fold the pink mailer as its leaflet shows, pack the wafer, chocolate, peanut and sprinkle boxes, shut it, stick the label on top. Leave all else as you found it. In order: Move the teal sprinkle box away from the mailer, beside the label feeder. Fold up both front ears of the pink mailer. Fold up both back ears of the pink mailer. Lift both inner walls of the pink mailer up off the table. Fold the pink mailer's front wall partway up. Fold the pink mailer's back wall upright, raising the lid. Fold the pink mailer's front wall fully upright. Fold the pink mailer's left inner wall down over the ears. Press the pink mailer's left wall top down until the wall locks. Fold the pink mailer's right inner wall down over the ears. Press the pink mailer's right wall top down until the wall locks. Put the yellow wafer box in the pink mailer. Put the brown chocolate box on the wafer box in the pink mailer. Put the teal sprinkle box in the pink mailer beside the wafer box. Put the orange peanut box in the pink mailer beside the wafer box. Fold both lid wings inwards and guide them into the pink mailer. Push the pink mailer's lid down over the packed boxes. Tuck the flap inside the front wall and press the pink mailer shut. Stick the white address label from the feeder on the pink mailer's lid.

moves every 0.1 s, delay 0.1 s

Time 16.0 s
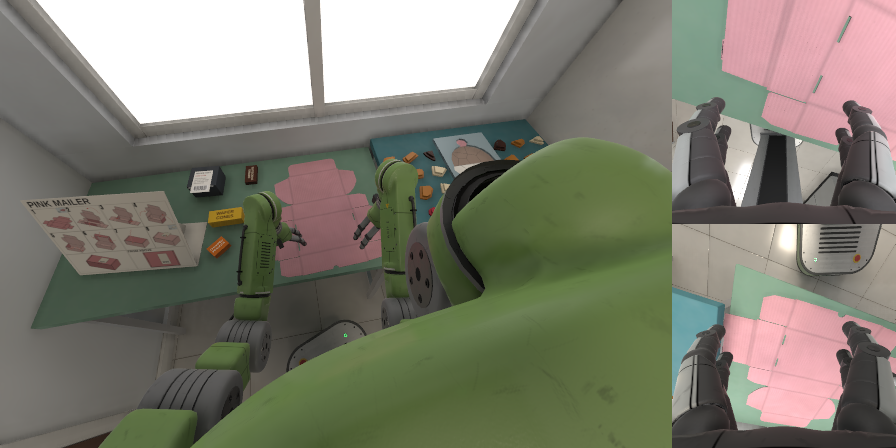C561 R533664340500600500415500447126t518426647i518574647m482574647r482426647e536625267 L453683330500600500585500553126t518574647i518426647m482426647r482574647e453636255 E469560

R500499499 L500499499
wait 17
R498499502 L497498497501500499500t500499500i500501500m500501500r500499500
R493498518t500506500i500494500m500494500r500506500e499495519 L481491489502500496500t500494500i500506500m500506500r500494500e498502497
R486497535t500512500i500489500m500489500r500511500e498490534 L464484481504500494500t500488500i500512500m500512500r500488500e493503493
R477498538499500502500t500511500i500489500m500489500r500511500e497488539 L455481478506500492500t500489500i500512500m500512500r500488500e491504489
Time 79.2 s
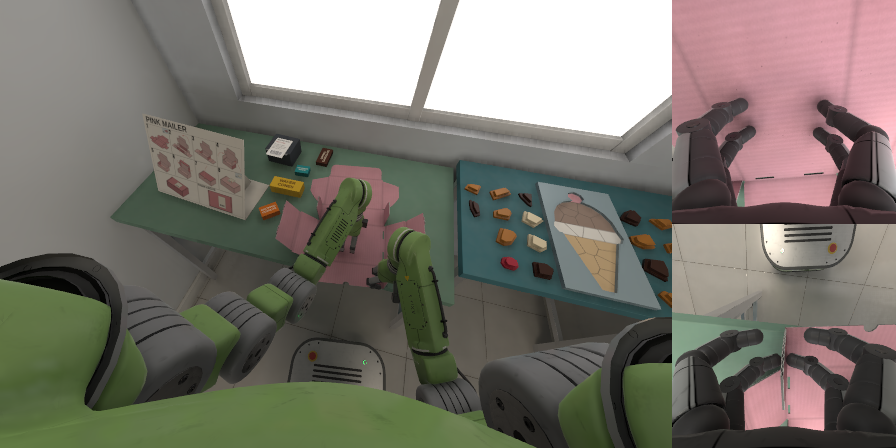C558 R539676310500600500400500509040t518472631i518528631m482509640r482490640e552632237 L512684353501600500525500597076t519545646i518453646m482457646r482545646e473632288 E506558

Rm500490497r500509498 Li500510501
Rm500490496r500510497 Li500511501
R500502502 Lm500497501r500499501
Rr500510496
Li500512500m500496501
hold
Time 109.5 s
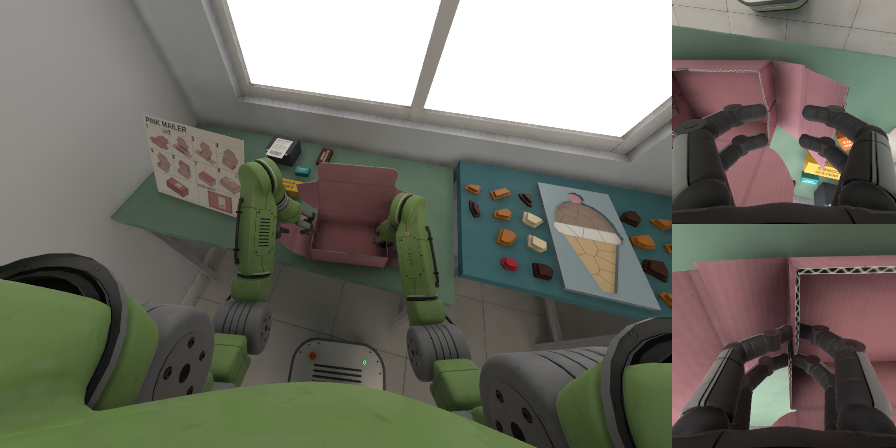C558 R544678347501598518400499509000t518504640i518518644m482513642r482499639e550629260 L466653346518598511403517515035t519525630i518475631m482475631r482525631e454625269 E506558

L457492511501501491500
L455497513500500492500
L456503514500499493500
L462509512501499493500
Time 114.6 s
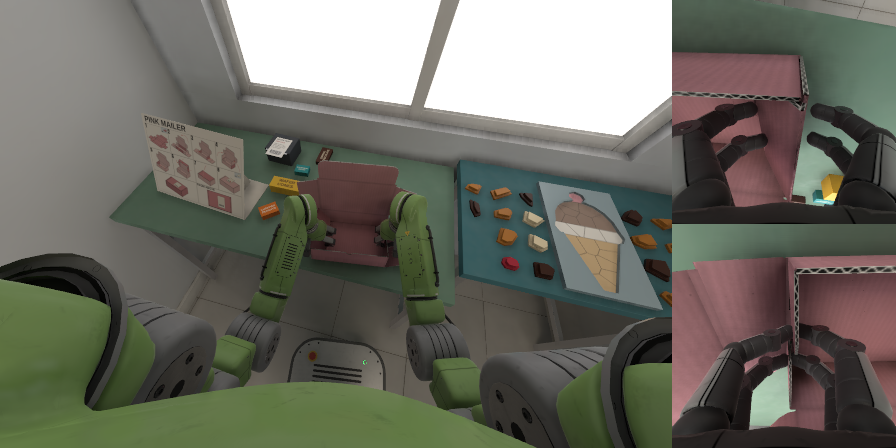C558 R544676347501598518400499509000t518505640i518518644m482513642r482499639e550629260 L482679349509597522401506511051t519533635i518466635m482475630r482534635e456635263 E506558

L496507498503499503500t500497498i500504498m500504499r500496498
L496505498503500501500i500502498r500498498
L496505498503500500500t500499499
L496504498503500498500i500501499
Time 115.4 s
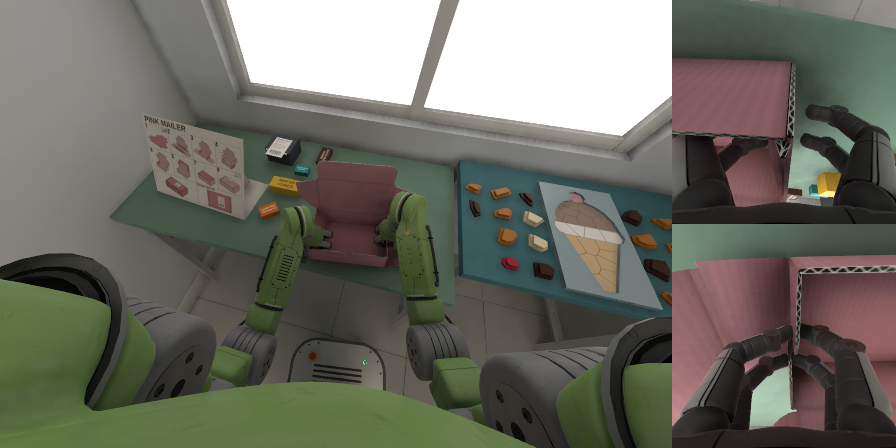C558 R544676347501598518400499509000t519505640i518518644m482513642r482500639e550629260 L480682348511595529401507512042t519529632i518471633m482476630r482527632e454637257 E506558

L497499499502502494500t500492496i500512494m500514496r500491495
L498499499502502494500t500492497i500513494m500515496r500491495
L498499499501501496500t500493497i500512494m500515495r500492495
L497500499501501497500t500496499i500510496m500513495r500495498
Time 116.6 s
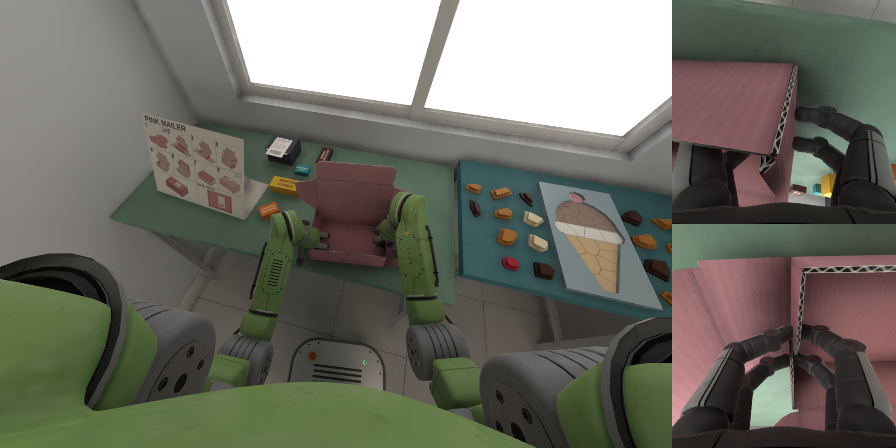C558 R543676347501598518400499508000t519505640i518518644m482515642r482501638e550629260 L480683348521592532403516516019t519517627i518482628m482485629r482517626e453638253 E506558

L498500499i500510495m500515491r500491497
Lt500497499i500510494r500490496
Lt500496499i500511494m500516490
Lr500490496
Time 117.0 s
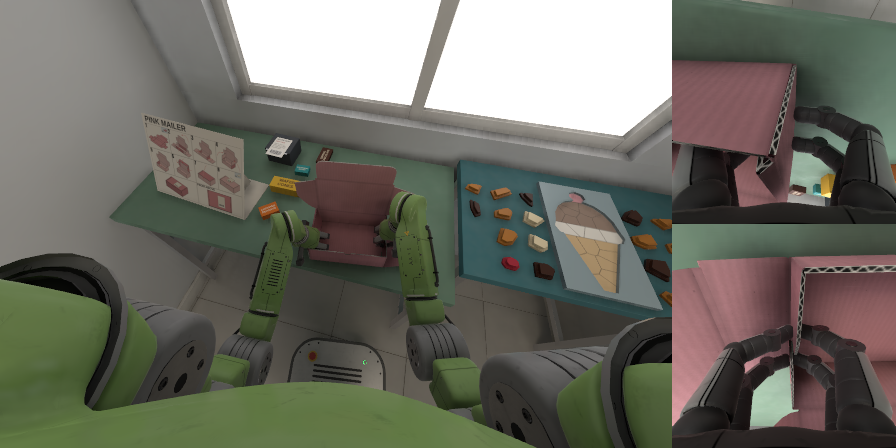C558 R543676347501598518400499508000t519505640i518518644m482515642r482501638e550629260 L480683348521592532403516516016t519516626i518483628m482486629r482516626e453638253 E506558

Lt500496498i500511493m500516489r500489495
Lt500496498i500512493m500517488r500489495
Lt500495498r500488495
Li500512492m500518487r500488494
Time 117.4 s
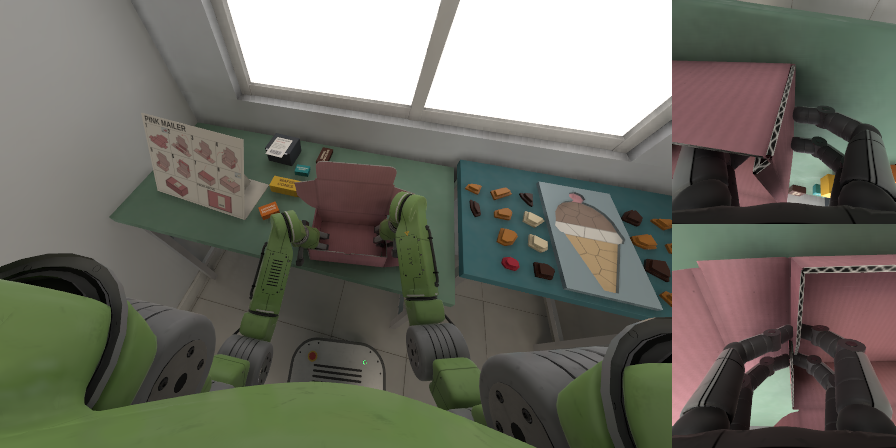C558 R543676347501598518400499508000t519505640i518518644m482515642r482501638e550629260 L480683348521593532403516516014t519515626i518485628m482487629r482515625e453638253 E506558

Lt500495498i500512492r500487494
Lm500518487
Li500512492
hold
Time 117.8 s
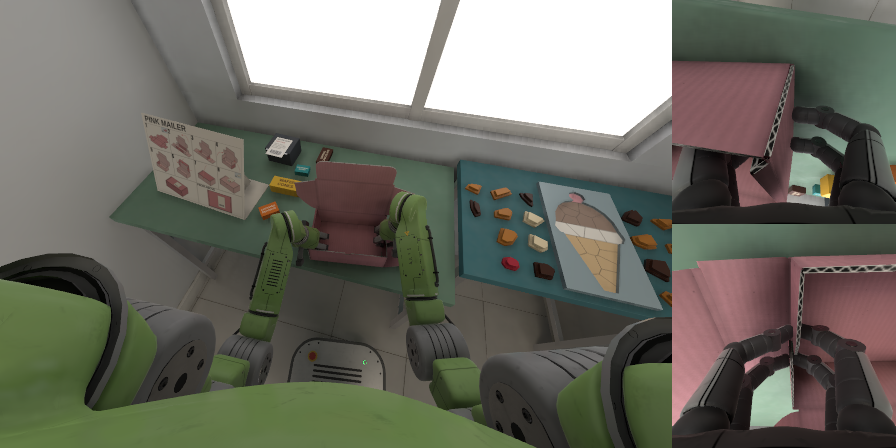C558 R544676347501598518400499508000t519505640i518518644m482515642r482501639e550629260 L480683348520593532403516516012t519514626i518486627m482488629r482515625e453638253 E506558

hold
hold
hold
hold
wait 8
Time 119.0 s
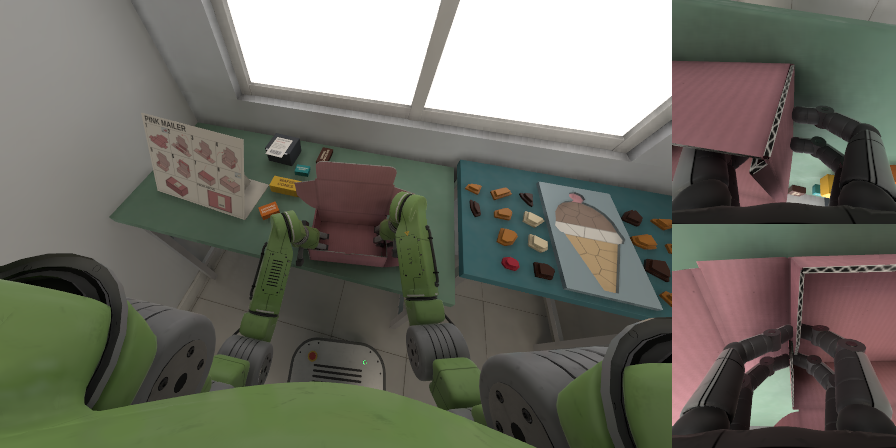C558 R544676347501598518400499508000t519505640i518518644m482515642r482501639e550629260 L479683348520593532403516516012t519514626i518486627m482488629r482515625e453638253 E506558

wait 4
Lt500498500i500506497m500510494r500493498
Lt500501500i500501500m500501500r500499500
Li500499500m500499500r500501500
Lt500502500i500499500m500499500r500502500
Lt500502500i500499499m500499499
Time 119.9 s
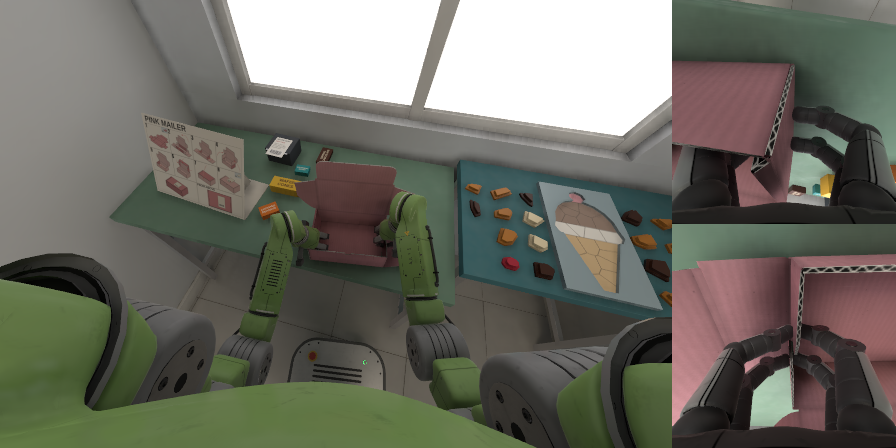C558 R544676347501598518400499508000t519505640i518518644m482515642r482501639e550629260 L480683348521592532403516516014t519515626i518485628m482487630r482515626e453638253 E506558

hold
Lr500499500
Lr500498500
L500500500
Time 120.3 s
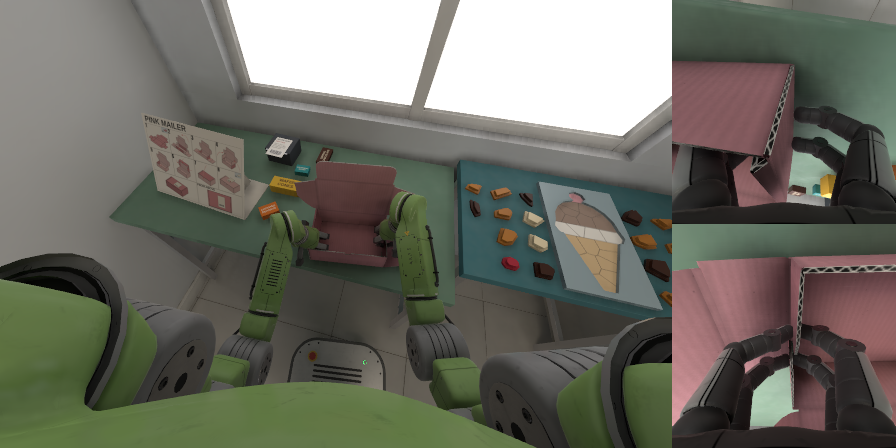C558 R544676347501598518400499508000t519505640i518518644m482515642r482501639e550629260 L479683348521592532403516516018t519517626i518482628m482485630r482516625e453638253 E506558

L500501500i500502499
L500502499m500502499
Li500502499m500502499
Li500502499m500502499
hold
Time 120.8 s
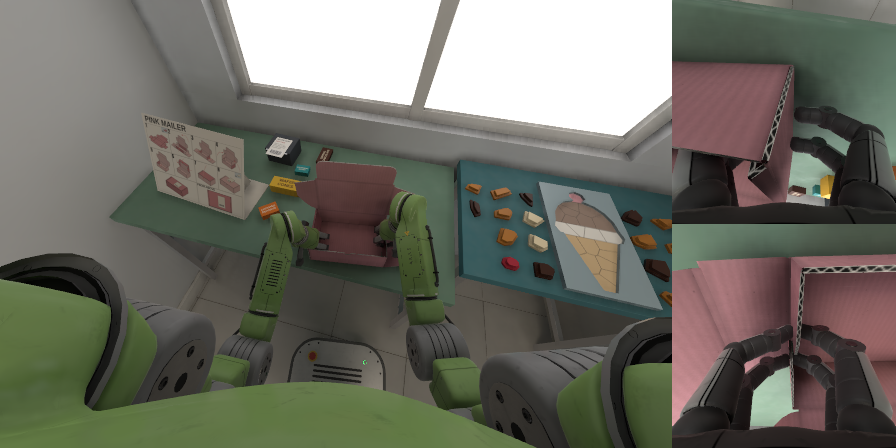C558 R544676347501598518400499509000t519505640i518518644m482515642r482501639e550629261 L479684348521592532403516516018t519517626i518483627m482485629r482515625e453638253 E506558

hold
Lt500497505i500497503m500499502r500500505
Lm500498502
Lt500497504i500497503
Lt500496501r500497501
Lt500501500r500496500
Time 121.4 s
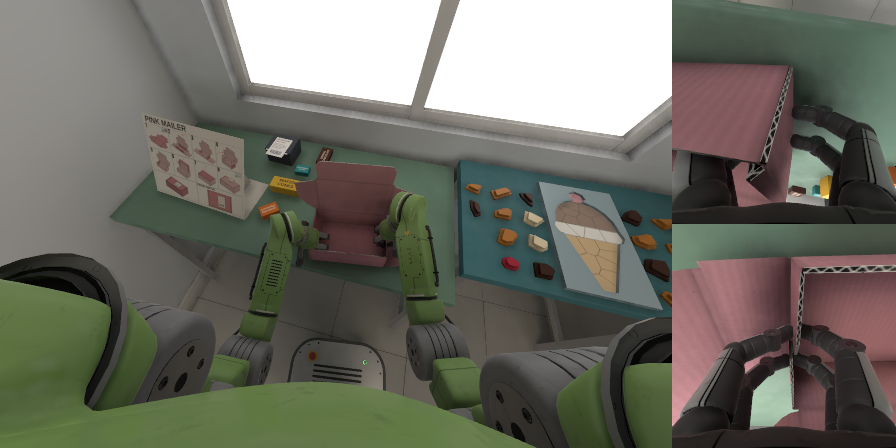C558 R544676347501598518400499509000t519505640i518518644m482514642r482501639e550629261 L479684348521592532403516516019t519514631i518479630m482483631r482515630e453638253 E506558

L501500500r500495500
Lt500498498i500505498m500505497r500496498
Lt500491495i500515493m500515492r500487492
Lt500485491i500523487m500523486r500479485
Lt500486491i500522486m500523485r500477484
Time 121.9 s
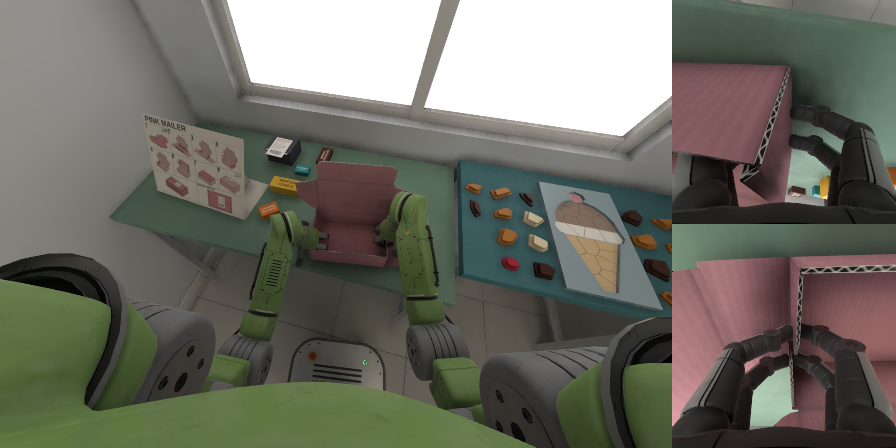C558 R544676347501598518400499509000t519505640i518518644m482514642r482500639e550629260 L479684348521592532403516516011t519511629i518484629m482486629r482512629e453638253 E506558

L501498499500500500500i500518489m500520487r500480486
L501498499t500489494i500515490r500481487
Lt500490494
Li500516490
hold
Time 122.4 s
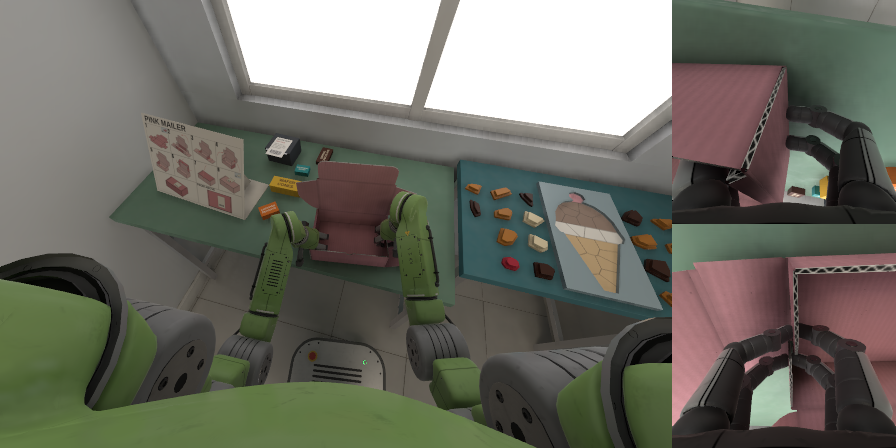C558 R544676347501598518400499509000t519505640i518518644m482514642r482500639e550629260 L479684347520593532402516516005t519509627i518487628m482488628r482509628e453638253 E506558

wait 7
L501499500t500493496i500511493m500515491r500486492
L501500500t500495498i500508495m500512493r500489494
Lt500497499i500506497m500509495r500491496
Lt500498499i500504498m500507496r500493496
Lt500499499i500503498m500506496r500494497
Li500502498r500495497
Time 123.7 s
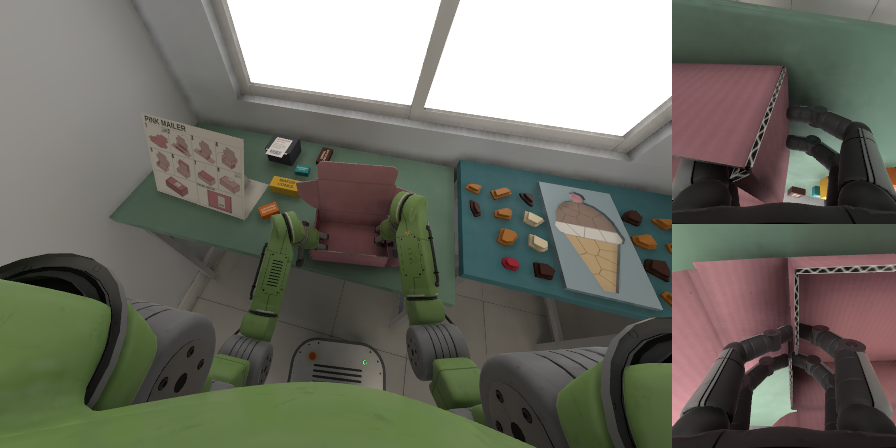C558 R544676347501598518400499509000t519505640i518518644m482514642r482500639e550629260 L479684348520593532403516516006t519509628i518487629m482488629r482510629e453638253 E506558

Lt500499500i500501499m500505497r500496498
Lm500504497
Rt500481506i500509499m500507498r500487505 Lt500500501i500501499
Rt500483505i500507499m500506498 Lr500496498
Rt500483504i500507498r500486506 Li500501500m500504498
Rt500482503i500510501m500511502r500487504
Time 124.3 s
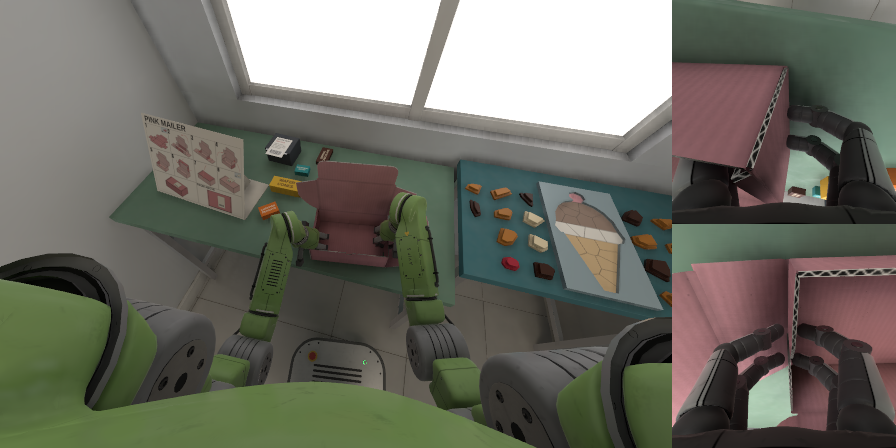C558 R544677347501598517400500509017t519490644i518523643m482517640r482491643e550629260 L479684348521593532403516516008t519510629i518486629m482487629r482510629e453638253 E506558

R500499499t500482502i500506503m500512504r500488503 Lr500497499
Rt500485502i500503503m500507504r500489502 Lt500500499i500501499
Ri500500502m500503503r500489501
Rt500496500m500502503
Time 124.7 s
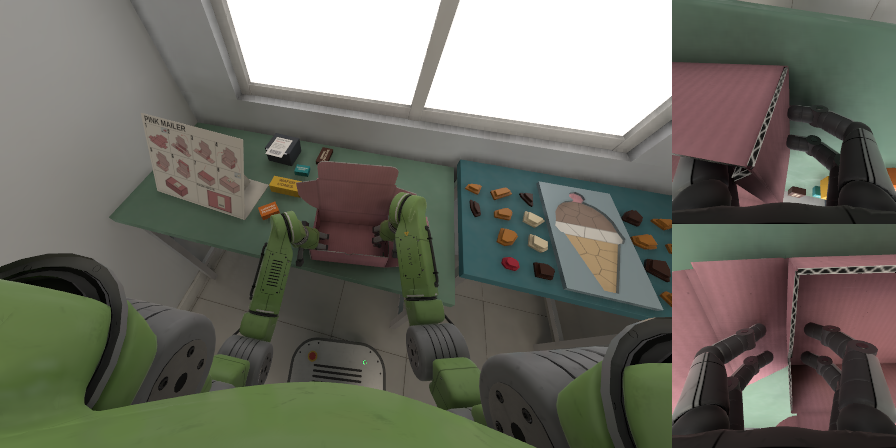C558 R544677347501598517400500509042t519472647i518530646m482528644r482477646e550629260 L479684347521593532403516516008t519510629i518486629m482487629r482510629e453638252 E506558

Rt500496500r500495500
Rm500501501
Rt500498500
Rt500501499
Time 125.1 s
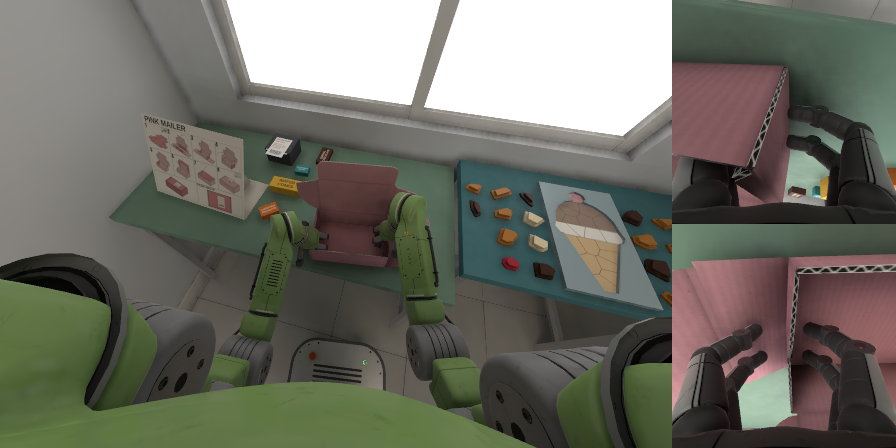C558 R544677347501598517400500509045t519469647i518529646m482530646r482471647e550629260 L479684347521593532403516516009t519510628i518486629m482487629r482510629e453638252 E506558

Rt500503499
Rt500503500
Rt500501501
R500498498
R500498497
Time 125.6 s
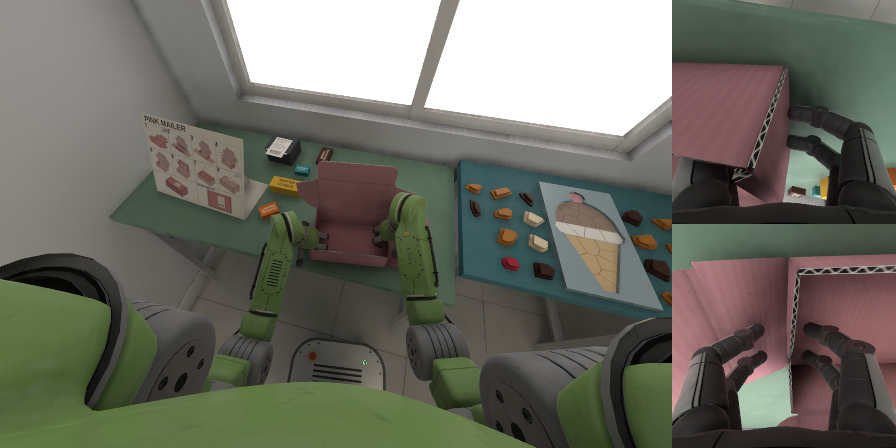C558 R544677347501598517400500509042t519471646i518529646m482530646r482471647e550629260 L479684347521593532403516516009t519510628i518486629m482487629r482510629e453638252 E506558

Lm500504497
hold
hold
R499479501498500502500t500489495i500510495m500510495r500489495
